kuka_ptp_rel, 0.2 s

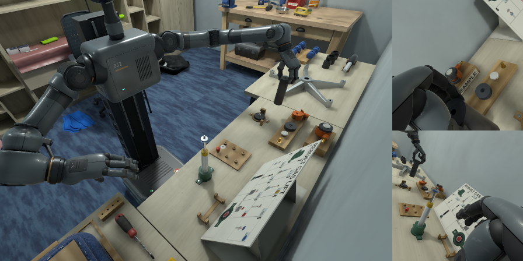R joints 9 60 20 109 111 -81 -27, 507 -318 1041, 5 42 -91, 58 73 36, 96, tips 17 -13 122, 29 106 123, 6 107 125, -18 107 121. L joints 20 79 -2 83 90 -69 -17, 581 548 1001, 1 -1 -100, -96 28 -1, 35, tips 17 -20 124, 26 -71 125, 6 -71 125, -13 -42 58. Torso joints 614. Base. Camera 925 -381 1525, -53 49 -69, 70 71 -4

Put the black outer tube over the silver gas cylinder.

R: PTP_REL {A1 0.08, A2 0.03, A3 -0.03, A4 -0.01, A5 0.01, A6 -0.01, A7 0.06}
L: PTP_REL {A1 -0.75, A2 1.30, A3 0.26, A4 8.11, A5 -1.95, A6 -0.17, A7 8.27}
L: GRIP(20.0)
